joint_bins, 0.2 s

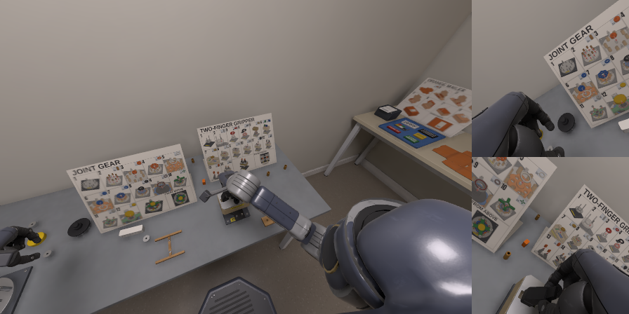R joints 47 25 -78 119 3 -91 38, 438 -107 176, 3 1 -100, 100 2 3, 6, tips 15 32 124, 17 60 125, 6 45 63, -10 43 57, -22 42 52. L joints 82 27 -37 116 38 -91 -15, 405 440 252, 17 3 -99, -97 -17 -17, 14, tips 15 -26 124, 15 -68 125, 7 -43 74, -10 -40 66, -22 -39 59. Torso joints 663. Base. Head -20 46. Camera 108 -27 726, 65 -24 -72, -34 -94 0

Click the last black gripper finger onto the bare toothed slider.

131 125 125 126 125 132 127 0 128 129 127 128 127 127 128 128 128 128 129 127 128 128 128 128 128 128 128 128 128 128 38 128 128 128 128 128 128 128 128 128 128 128 128 128 128 128 128 128 128 128 128 128
